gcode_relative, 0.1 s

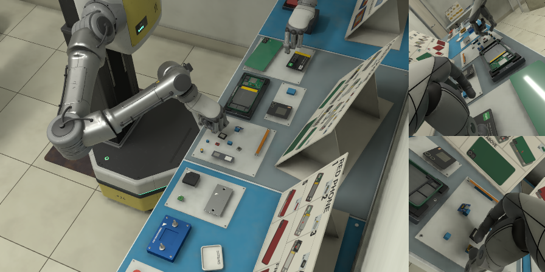R 522 -294 24, -1 -1 -100, 100 0 -1, 2, tips 17 37 122, 19 65 124, 7 47 80, -11 43 71. L 642 96 62, 0 -21 -98, 0 98 -21, 28, tips 15 -20 122, 17 -82 124, 7 -47 81, -11 -43 72. Camera 1024 -1226 1292, -31 55 -78, 91 42 -7

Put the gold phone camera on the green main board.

T1 G91 G1 X0.6 Y-0.1 Z-2.3
T2 G91 G1 X0.0 Y0.0 Z0.0 A0.0 B0.0 C0.0 S28.1
